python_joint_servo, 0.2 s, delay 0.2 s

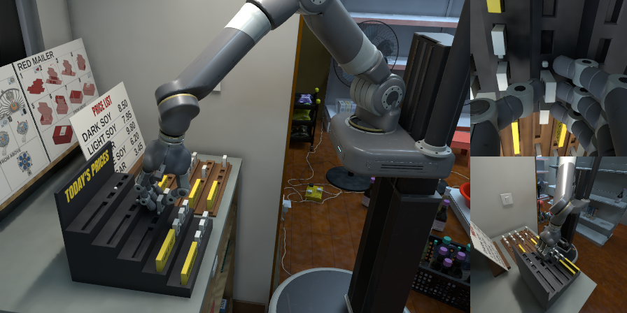R joints -22 41 7 90 -36 52 36, 652 249 980, 20 -11 -97, 97 -12 21, 9, tips 0 -16 176, 30 13 178, 0 16 178, -30 13 178. Torso joints 822. Base. Camera 478 1088 1541, -1 -89 -46, -100 -1 4
arm.servo_j([-0.390, 0.709, 0.121, 1.574, -0.624, 0.900, 0.635])
arm.gripper.move(0.009)
arm.move_thumb(0.000, -0.016, 0.176)
arm.move_index(0.030, 0.013, 0.178)
arm.move_middle(0.000, 0.016, 0.178)
arm.move_ring(-0.030, 0.013, 0.178)
torso.move(0.822)
base.move(0.000, 0.000, 0.000)

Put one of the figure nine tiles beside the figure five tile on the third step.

arm.servo_j([-0.321, 0.690, 0.161, 1.631, -0.558, 0.790, 0.627])
arm.gripper.move(0.000)
arm.move_thumb(0.000, -0.014, 0.175)
arm.move_middle(0.000, 0.014, 0.178)
